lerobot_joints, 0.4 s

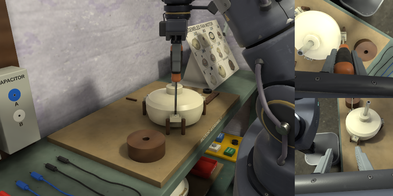R joints 72 9 37 97 15 90 -127, 330 -341 277, 1 70 -71, 100 0 1, 46. L joints -22 36 28 96 -32 71 -94, 382 -34 227, 0 1 -100, -39 92 0, 29. Torso joints 542. Base. Camera 60 577 405, 53 -77 -37, -83 -56 -3
{"right_j1.pos": 71.7, "right_j2.pos": 9.3, "right_j3.pos": 36.6, "right_j4.pos": 97.0, "right_j5.pos": 14.6, "right_j6.pos": 89.6, "right_j7.pos": -127.0, "right_grip.pos": 42, "left_j1.pos": -21.6, "left_j2.pos": 35.9, "left_j3.pos": 27.8, "left_j4.pos": 96.0, "left_j5.pos": -31.8, "left_j6.pos": 70.6, "left_j7.pos": -94.1, "left_grip.pos": 26, "t1.pos": 541.7, "forward.pos": 0.0, "left.pos": 0.0, "turn_left.pos": 0.0}

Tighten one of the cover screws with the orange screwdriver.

{"right_j1.pos": 71.8, "right_j2.pos": 9.2, "right_j3.pos": 36.5, "right_j4.pos": 97.1, "right_j5.pos": 14.7, "right_j6.pos": 89.7, "right_j7.pos": -127.1, "right_grip.pos": 42, "left_j1.pos": -21.4, "left_j2.pos": 35.2, "left_j3.pos": 28.5, "left_j4.pos": 95.5, "left_j5.pos": -31.3, "left_j6.pos": 71.5, "left_j7.pos": -95.4, "left_grip.pos": 0, "t1.pos": 541.5, "forward.pos": 0.0, "left.pos": 0.0, "turn_left.pos": 0.0}
